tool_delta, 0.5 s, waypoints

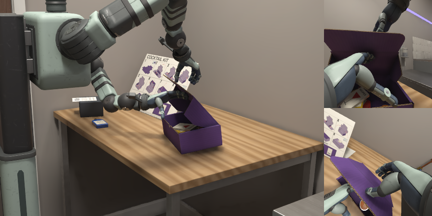R 84 290 1548, -24 92 32, 87 6 49, 49, tips 13 9 105, 18 70 105, 4 71 105, -11 71 102. L 54 389 1525, 70 37 -61, -69 55 -46, 81, tips 13 25 94, 17 -101 97, 4 -104 96, -10 -104 93. Base. Camera 1307, 0 25 97, 100 -1 0

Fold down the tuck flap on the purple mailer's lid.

R502509490500500500507t498493499i500500500m500500500r500501500 L500498500500500500500t500500500i502494496m500498499r500500500 B500500500
